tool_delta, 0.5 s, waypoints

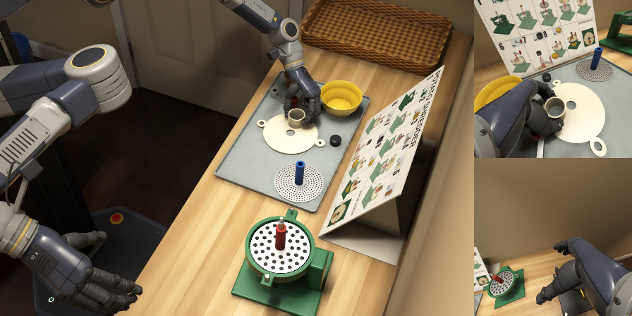R -209 777 434, 56 74 37, 55 0 -84, 96, tips 15 -12 123, 21 106 124, 4 106 125, -13 107 122, -28 104 102. L 137 1165 1108, -25 88 -40, -85 0 53, 40, tips 15 -18 124, 24 -74 125, 6 -73 125, -10 -40 64, -21 -39 58. Base. Camera 1997, -2 77 64, 100 3 0

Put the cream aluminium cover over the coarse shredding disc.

R500500500 L507500487500504500484t503466489i498519495m500517494r500500494l501500496 B500500500
